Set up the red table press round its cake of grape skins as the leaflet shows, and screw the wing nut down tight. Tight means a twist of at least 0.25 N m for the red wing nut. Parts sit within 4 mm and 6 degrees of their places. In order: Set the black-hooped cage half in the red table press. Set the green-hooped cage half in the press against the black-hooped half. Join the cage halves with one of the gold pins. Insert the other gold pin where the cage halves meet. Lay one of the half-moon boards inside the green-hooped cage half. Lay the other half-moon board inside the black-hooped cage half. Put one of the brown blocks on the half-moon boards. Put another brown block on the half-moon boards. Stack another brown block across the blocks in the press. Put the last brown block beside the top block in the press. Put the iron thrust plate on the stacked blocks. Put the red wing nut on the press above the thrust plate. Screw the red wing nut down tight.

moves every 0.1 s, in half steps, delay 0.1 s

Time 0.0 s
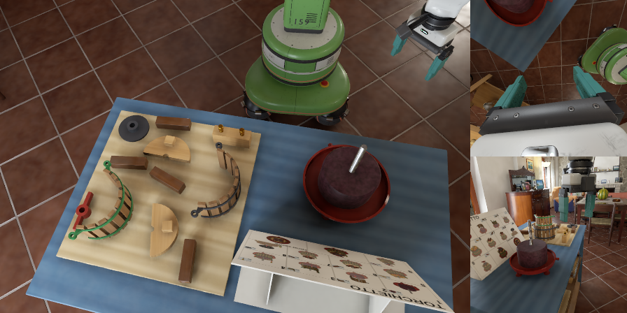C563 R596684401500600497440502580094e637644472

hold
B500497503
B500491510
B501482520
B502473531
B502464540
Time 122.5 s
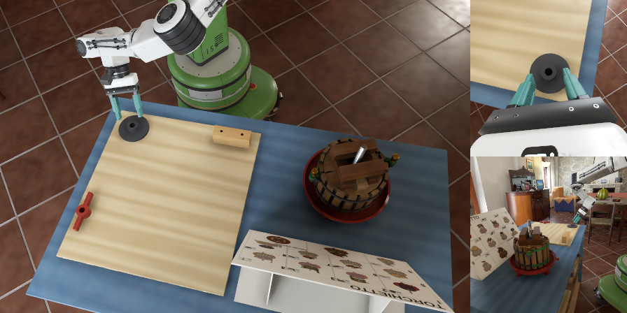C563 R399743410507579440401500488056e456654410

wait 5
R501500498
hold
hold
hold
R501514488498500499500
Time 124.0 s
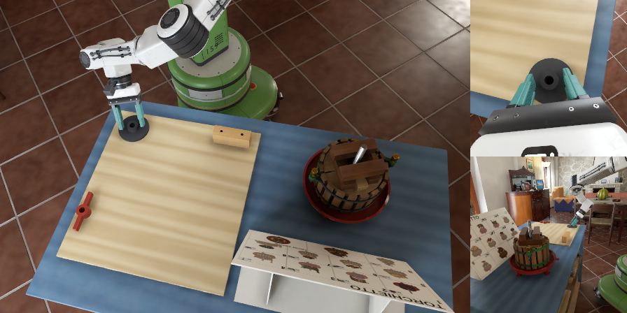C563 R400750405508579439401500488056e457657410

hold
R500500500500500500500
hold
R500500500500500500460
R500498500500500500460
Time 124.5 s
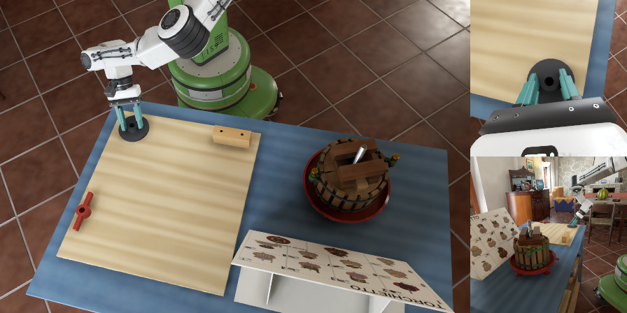C563 R400750405507579439401500488038e458658410

R500498500500500500465
hold
hold
R504474498
R511450495
R531428482e530446458
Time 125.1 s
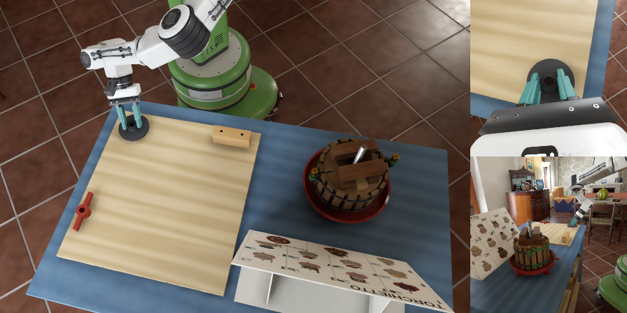C563 R401747404507579439401500488035e458657409

R553420470
R570420460500498500500
R578428458503498499500
R582432456503498499500e584440450
R582436456504498501500e589440456
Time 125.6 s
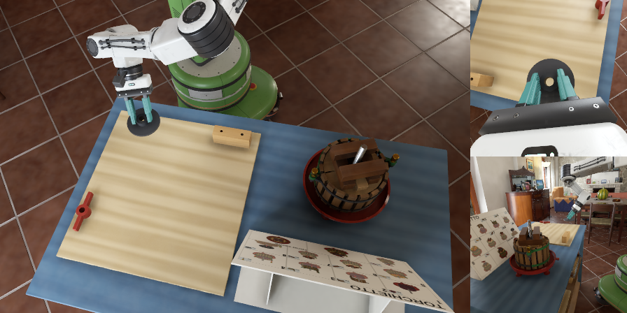C563 R417728395507580440401500488035e473642395

R583440454504498501500e595440462
R586442454507498500500
R587444455507500500500
R587446455507500500500
R589448453507498500500e611444495
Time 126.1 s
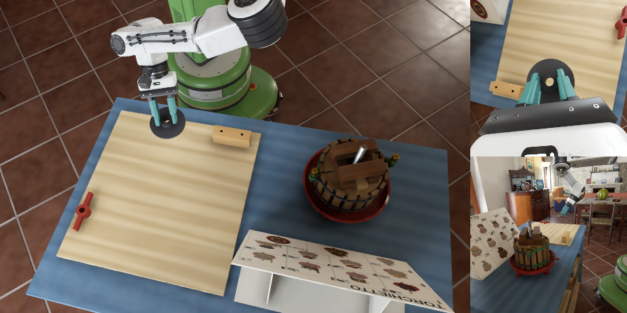C563 R440713383507583445401500487035e500627386

R589448453506498502500e608442504
R589450456504498501500e605446512
R592452455504498501500e604450521
R594458456e604454528
R595460457503500499500e601454536
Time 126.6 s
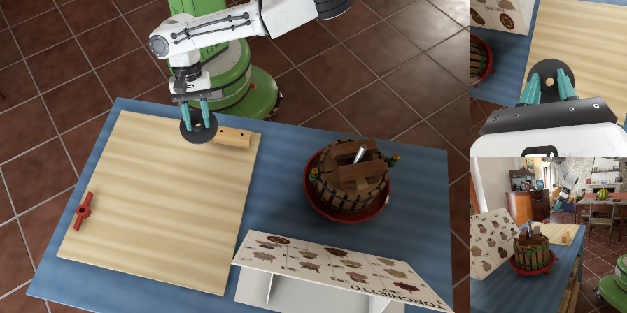C563 R464700371507586450401500486035e530613388

R597462459e597458542
R600466461498498499500e593460547
R604470466496498499500e590464552
R605474468496498499500e587470557
R606476470494500498500e577472561
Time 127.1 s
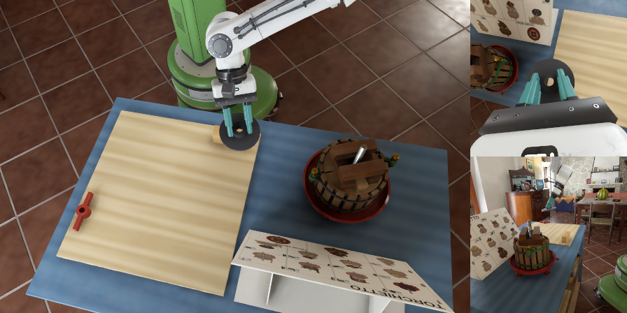C563 R491692361508586449401500485035e556602399

R607480472494500498500e586494566
R609482476493498500500e587508572
R611484477491498499500e580506575
R609486481492500497500e564492573
R609486481492500497500e554484574
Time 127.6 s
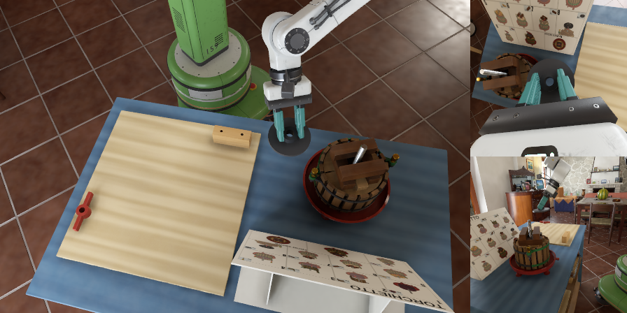C563 R521687353509582444401500485035e578600418

R611488485493498500500e545484573
R613490486493498500500
R610492486494498498500
R603496486e542524564
R582504492e535534549
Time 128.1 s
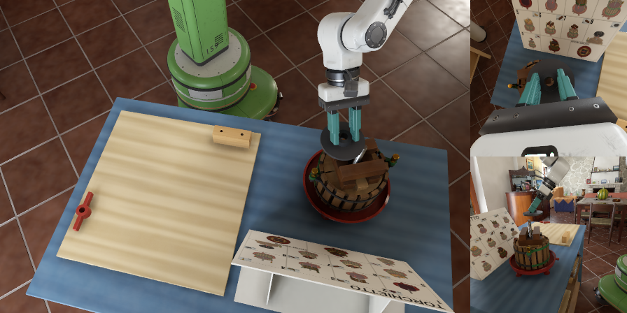C563 R550686349511579439401501483035e591597437

R558510495
R526504498498500499500
hold
R499498502
hold
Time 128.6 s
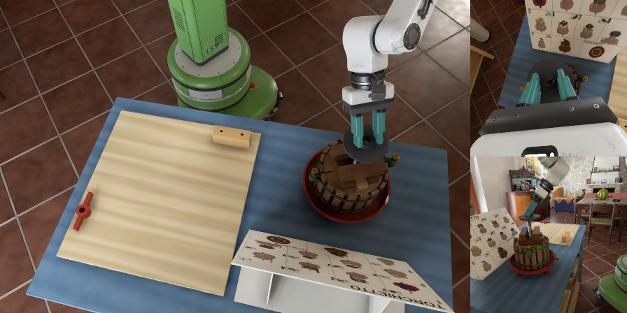C563 R561687348511579439401501483035e596603444

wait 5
R499496502
hold
hold
R500506500
R500516500
R500524500
R499526502
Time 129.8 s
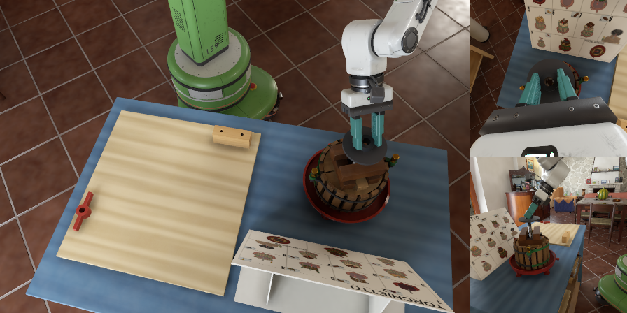C563 R561690348511579439401501483035e596604443

R500532500
R500540500
R500540500
R499534502
R499518502
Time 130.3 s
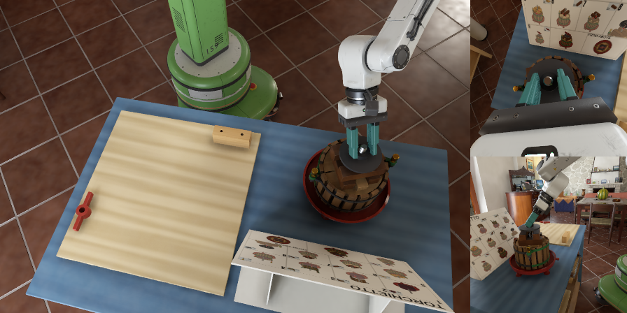C563 R561701348511579439401501483035e597612441

hold
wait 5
R499500502502500501515
hold
R499498502
hold
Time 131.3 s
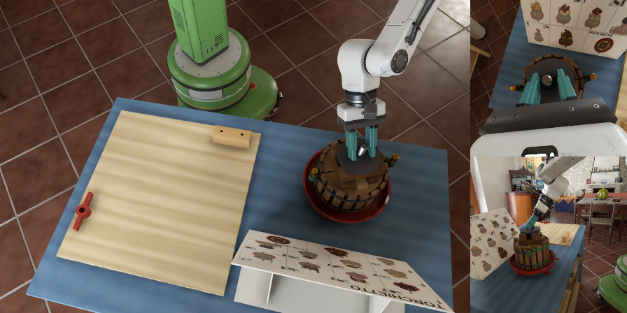C563 R561702348511579440401500483035e597614441

hold
R500498500500500500500
R500500500
hold
hold
hold
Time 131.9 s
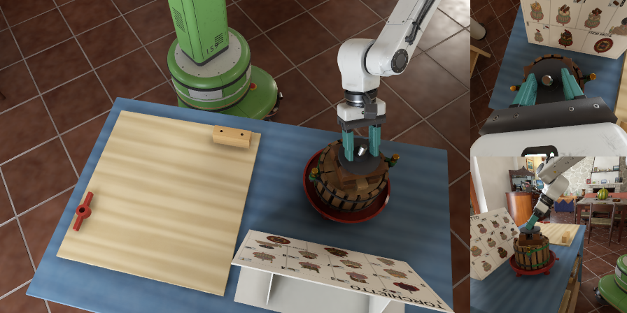C563 R561702348510579440401500483050e597614441

R496480517
R490458529500500500503
R469438530498502499500
R442432519498504499500
R415440501500506500500
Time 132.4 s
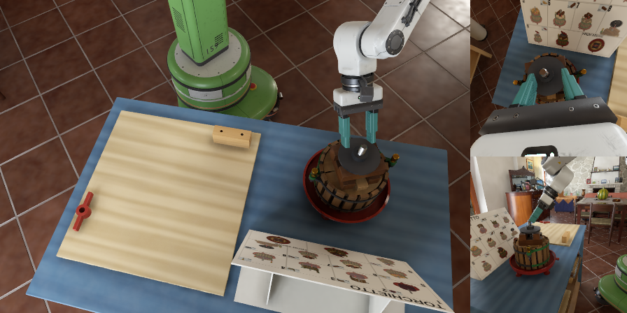C563 R556693353510578439401500484053e597608444

R400454484497508501500
R392470474497510501500e463488432
R389480472497512501500
R386488473496514499500
R386496477496512499500
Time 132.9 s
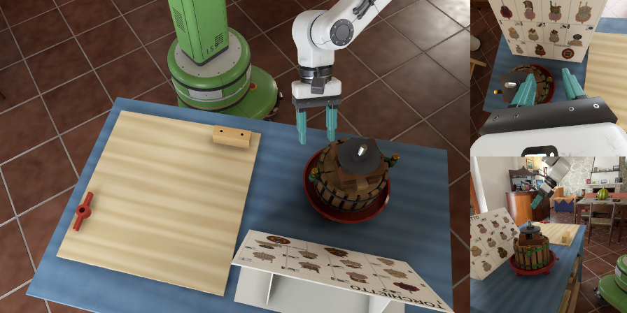C563 R528683348504577437400500493053e589603430

R384500483496512499500
R385506486496512499500
R387512490494512501500
R385516493494512501500
R385518496494512501500e423524435
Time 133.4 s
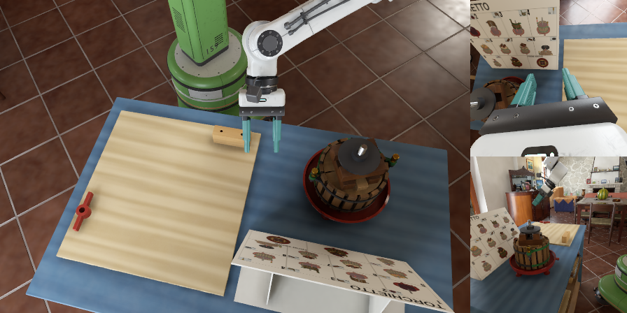C563 R497685344497574433400500504053e574609410

R385520496494512501500
R387520497494514501500
R386522499494514501500
R386522499494512501500
R386522499494512501500
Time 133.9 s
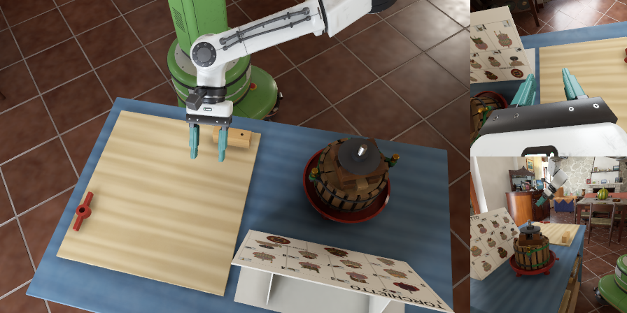C563 R466691343488571431401500516053e552617395

R386520499494512501500
R386520499494512501500
R384518498494512501500
R385514496494512501500e405520485
R386514494493514503500
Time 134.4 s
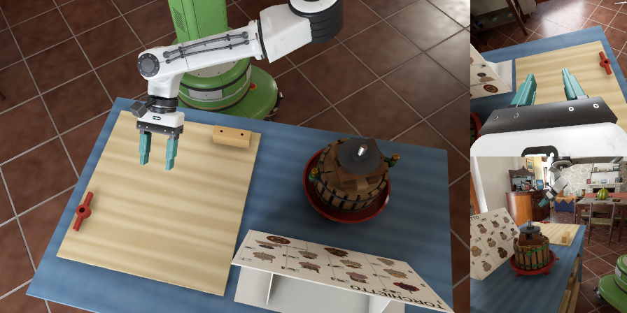C563 R436696342481568429404500527053e527626386

R385512493493514503500
R385514493493512503500
R383514495493512503500
R386516499493512503500
R387516500493512503500e406522519
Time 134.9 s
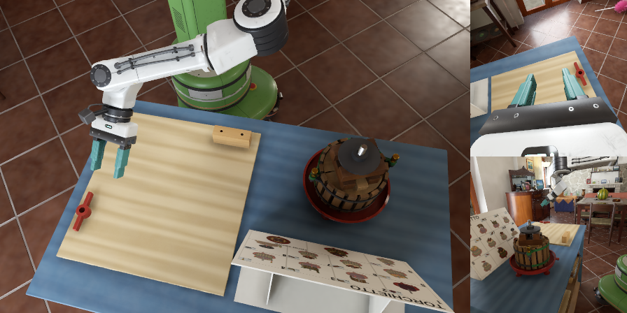C563 R404700340471563428407500537053e502633386

R388522503495514504500e407522525
R394524504495512504500
R416522507496510502500
R441518506496508502500
R472510503
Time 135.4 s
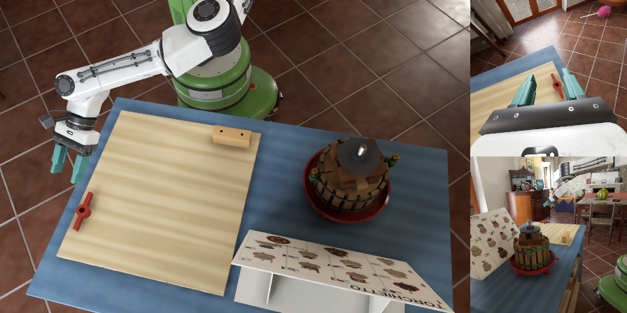C563 R378706342463559429412500547053e478639393

R492502502
hold
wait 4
R501498498
hold
hold
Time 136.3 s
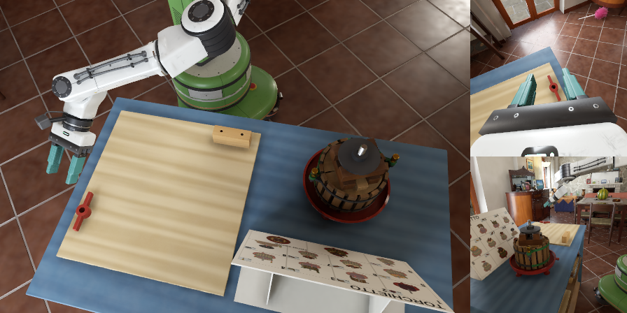C563 R376707342461558429412500548053e475641394

hold
R500504500
R500512500e497512501
R500526500e498526499
R500538500e500540500
R500548500e499546502
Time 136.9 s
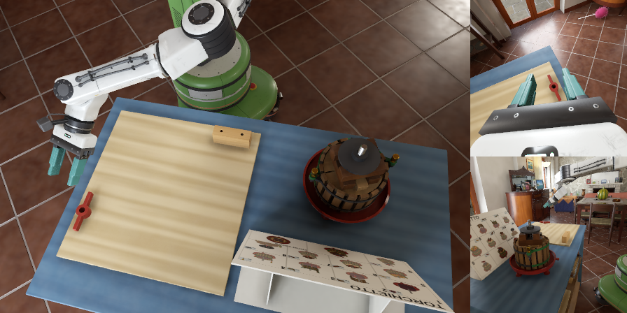C563 R376710342461559429412500548053e475643394

R500548500e496544502
R499544502e497542501
R499538502e500542500
R500540500e500540500
R500540500e500540500
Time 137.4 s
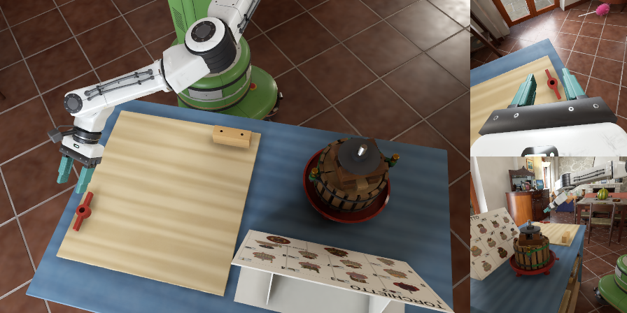C563 R376722342461558429412500548053e474655395

R500540500e500542500
R500538500e500540500
R500536500e500538500
R499534502e500536500
R502534501e501534498
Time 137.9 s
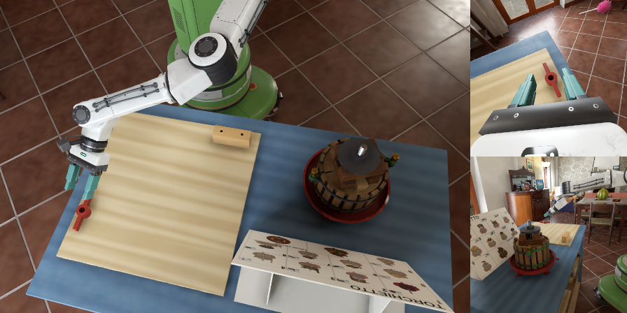C563 R376733341461558429412500548053e474666395

R502536501e501538498
R500534500e501538498
R500522500e501528498
R500508500
hold
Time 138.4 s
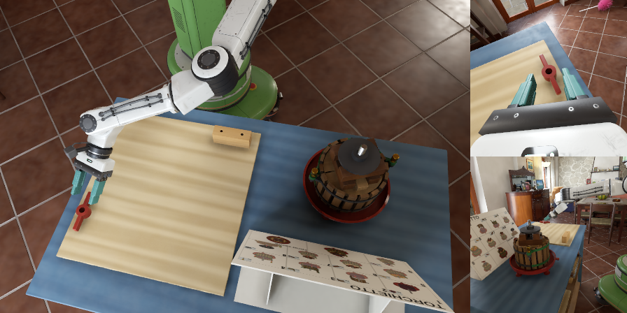C563 R376742342461559429412500548053e475675394

hold
hold
hold
R493512488
R488522475
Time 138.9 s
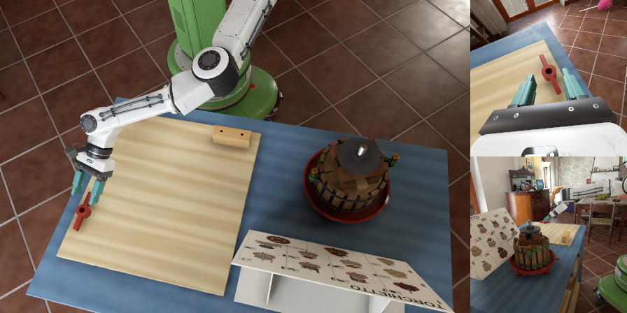C563 R376742341461558429412500548053e475675394

R484526470
R484524470
R486524474
R488520478500500500460
R493510486500500500460
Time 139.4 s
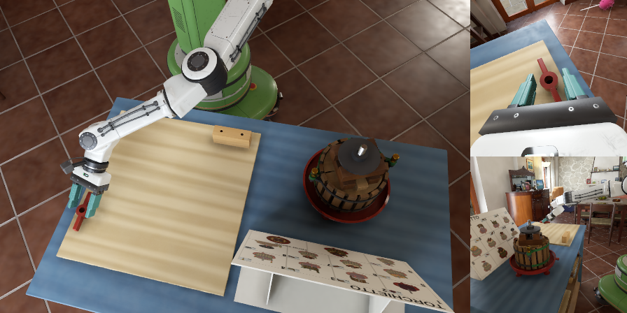C563 R372749334461559429412500547053e467680399

R496504495500500500460
hold
R499500502500500500460
R500500500500500500461
hold
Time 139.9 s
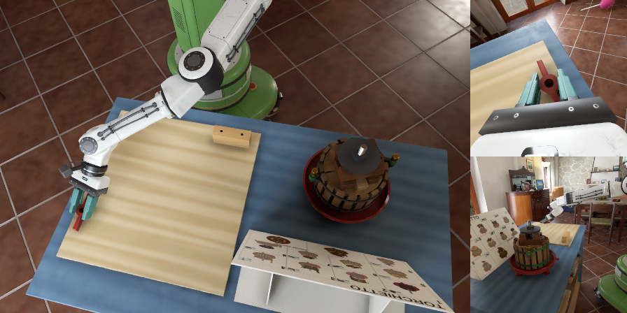C563 R371750332462559429412500547036e465682401

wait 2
R504480501
R515460503
R544446503500498500500
R574446504500494500500
R596450503500488500500e593454454
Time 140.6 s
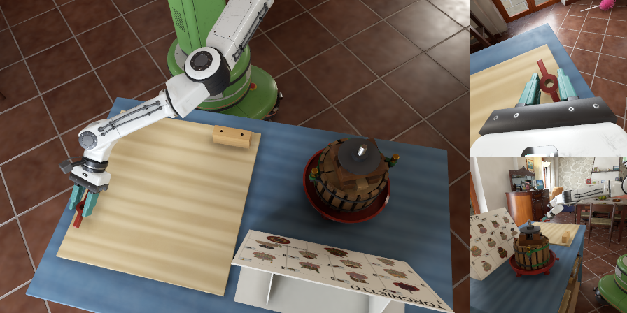C563 R375743333462559429412500547036e472678396

R602454505500484500500
R607458506500482500500
R609460505500480500500
R610462503500478500500
R609464505500478500500e578462487
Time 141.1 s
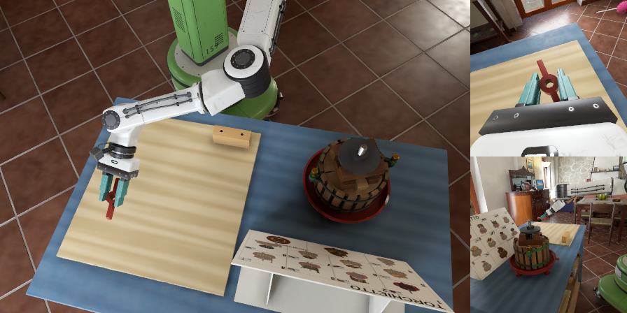C563 R402732334472559424406500534036e496668387

R611462506500480500500
R611464506499480497500
R611464506501478498500
R610464508500478500500
R611464506500478500500
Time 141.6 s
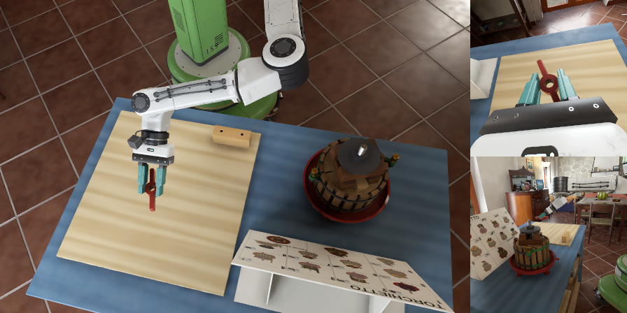C563 R432722336487559420401500516036e517659385

R609464505500478500500
R609462505500478500500e573464517
R610462508498478499500e571464520
R610464508498478499500e574464525
R610466508500478500500e574468530
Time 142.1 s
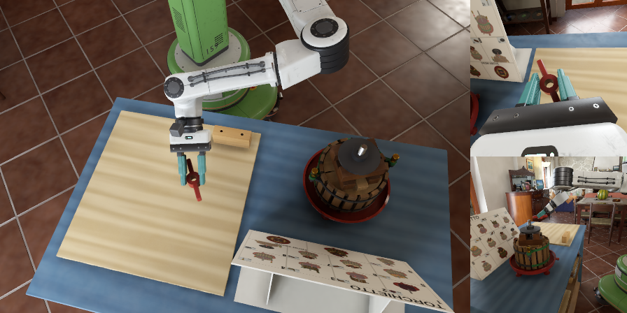C563 R461713338503559419400500497036e538650389

R611462506500478500500e573468534
R610462508500480500500e575468540
R610464508500480500500e574468544
R610464508500478500500e567468547
R609464510500478500500
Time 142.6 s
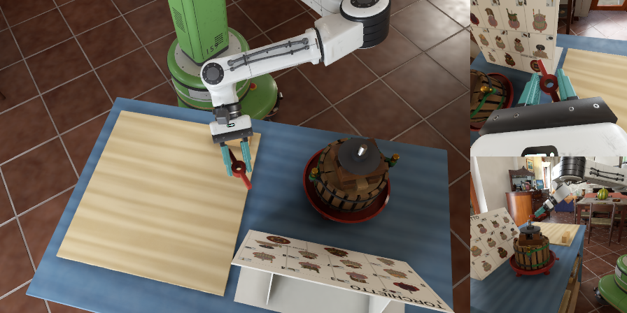C563 R490704341517559421402500478036e558642399

R609464510498480499500
R609464510498480499500
R609466510500480500500
R609466510500480500500
R609466510500478500500e547472562
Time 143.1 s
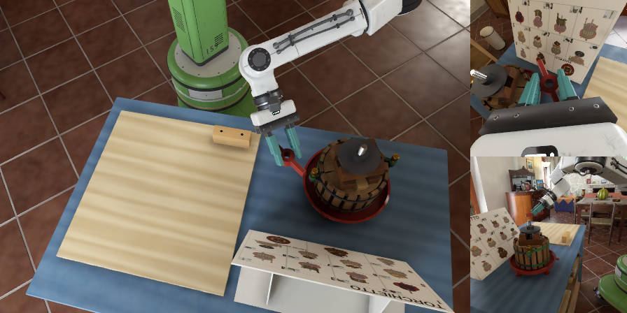C563 R520695343532559426408500460036e575635414

R609468510500478500500e542472564
R608470511500480500500e546498564
R609474512500480500500e550524562
R603478511498480499500
R581492508498484499500
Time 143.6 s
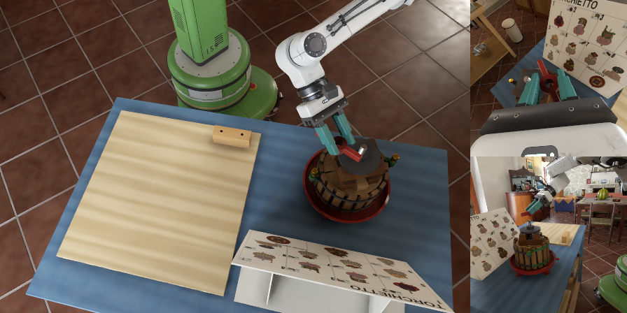C563 R549687346546559434418500443036e588633432

R556502506501490498500
R528504504
R508502503500498500500
hold
hold
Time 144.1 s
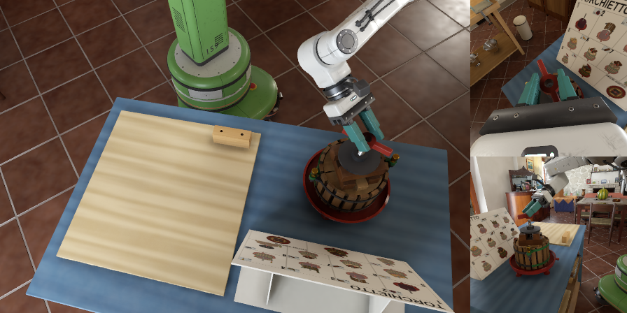C563 R563687347551559438423500436036e592634438

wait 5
R499498502
hold
hold
hold
R500506500
R502514501
R502516501
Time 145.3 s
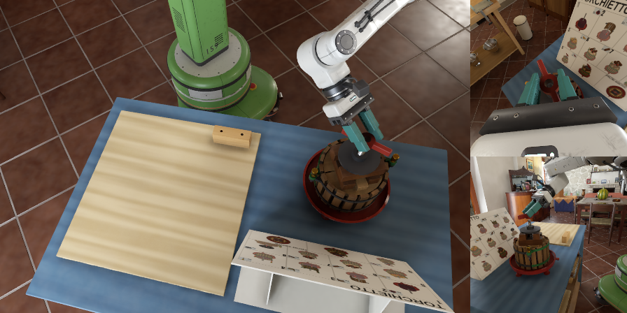C563 R562688347551559438423500436036e592635438

R500514500
R500514500
R499514502
R499508502
hold
